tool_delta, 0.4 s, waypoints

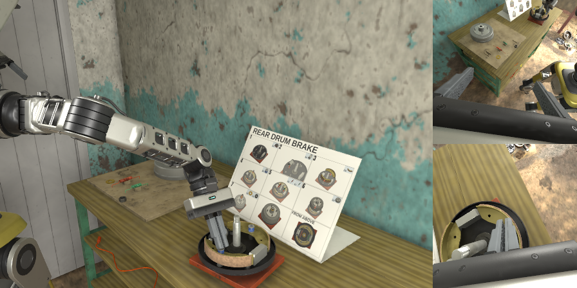R 2 534 803, 28 83 -48, -87 0 -50, 3. L -728 242 1389, 74 64 -20, -33 9 -94, 110. Base. Camera 631, -1 34 94, 100 2 0

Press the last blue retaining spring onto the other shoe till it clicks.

R489500515500500500503 L495501498500501500500
